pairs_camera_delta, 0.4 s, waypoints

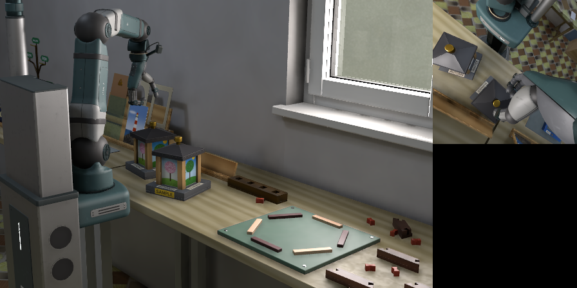R -224 -155 2240, 50 68 54, -67 70 -27, 30, tips 15 26 124, 23 70 97, 5 71 103. Base. Camera 710, 1 -96 -26

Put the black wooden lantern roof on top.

position x=-1 y=+0 z=-5 rotation rx=-0.2 ry=+0.0 rz=+0.1 grip=+1 thumb thumb_x=+0 thumb_y=-1 thumb_z=+0 index index_x=+0 index_y=+0 index_z=+0 middle middle_x=+0 middle_y=+0 middle_z=+0 | base forward=+0 left=+0 turn_left=+0.0
